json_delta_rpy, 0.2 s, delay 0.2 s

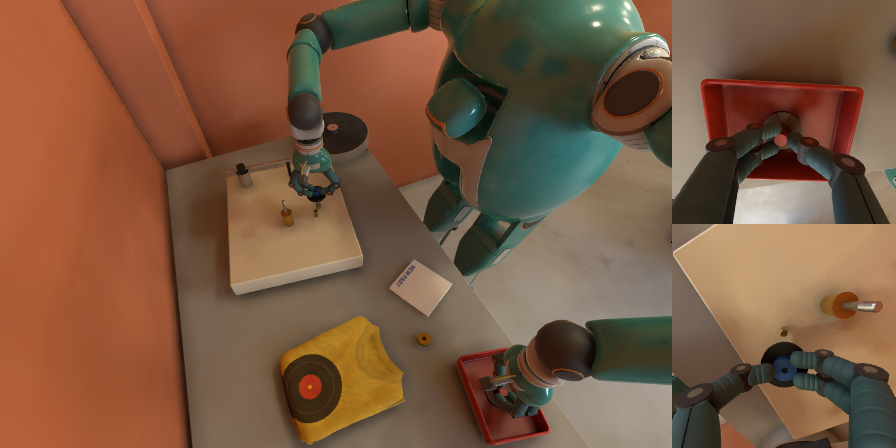R 433 -104 847, 0 -1 -100, 85 -52 0, 15, tips 0 -17 129, 12 14 131, -12 16 130. L 260 440 760, 0 -1 -100, -21 -98 1, 6, tips 0 11 145, 12 -11 146, -12 -12 146. Base. Camera 573 471 1447, -19 -60 -78, -93 37 -5

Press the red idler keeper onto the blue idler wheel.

{"right": {"position": {"x": -0.7, "y": -0.2, "z": -1.0}, "grip": 0.00}, "left": {"grip": 0.00}}
